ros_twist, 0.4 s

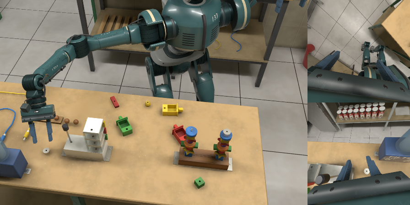R 379 -765 130, 62 -13 -77, -20 -98 0, 44. L 272 315 376, 0 0 -100, 0 -100 0, 110. Base. Camera 1172 -633 1114, -62 24 -75, 36 93 0

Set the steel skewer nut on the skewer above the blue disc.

right_twist: {linear: {x: -0.077, y: -0.019, z: -0.172}, angular: {x: 0.00, y: 0.00, z: 0.09}}
right_gripper: {position: 0.044}
left_twist: {linear: {x: 0.000, y: 0.000, z: 0.000}, angular: {x: 0.00, y: 0.00, z: 0.00}}
left_gripper: {position: 0.110}
cmd_vel: {linear: {x: 0.000, y: 0.000}, angular: {z: 0.000}}
